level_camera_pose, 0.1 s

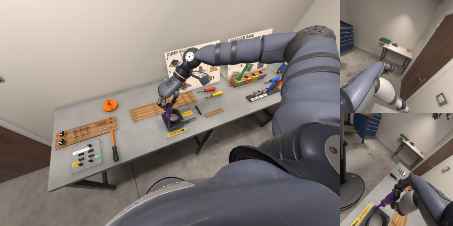R -6 478 346, -4 100 -9, -85 -8 -52, 20, tips 15 29 124, 24 65 125, 6 63 125, -11 43 56, -22 42 51. L -506 150 99, -65 54 53, 63 0 78, 96, tips 15 12 123, 21 -106 124, 4 -106 125, -13 -107 122, -28 -104 102. Base. Head -22 57. Camera 1614, 0 84 54, 100 0 0
R498619336496600491415492448020t500500500i500500500m500500500r500500500l500500500 L374537275435554553563500578096t500500500i500500500m500500500r500500500l500500500 B500500500 E500500

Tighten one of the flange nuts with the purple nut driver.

R498619336497599490427491432006t505527490i498483494m500492497 L373538275 E501499
